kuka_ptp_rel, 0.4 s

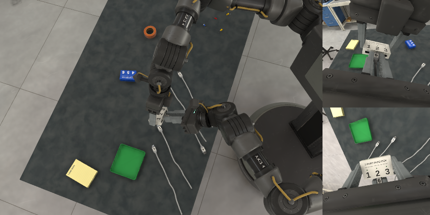R joints 112 30 -104 84 -70 14 12, 649 -216 239, 27 20 -94, -66 -67 -33, 69. L joints 89 -2 -86 91 -44 -50 -80, 615 -185 246, 73 -53 -43, -67 -66 -33, 13. Torso joints 688. Camera 715 186 1343, -8 -35 -93, -90 42 -8

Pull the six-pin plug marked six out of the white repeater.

R: PTP_REL {A1 -0.05, A2 0.06, A3 0.01, A4 0.13, A5 0.03, A6 -0.08, A7 0.06}
R: GRIP(59.1)
L: PTP_REL {A1 0.06, A2 1.24, A3 1.41, A4 4.03, A5 -4.20, A6 -1.69, A7 3.61}
L: GRIP(0.1)
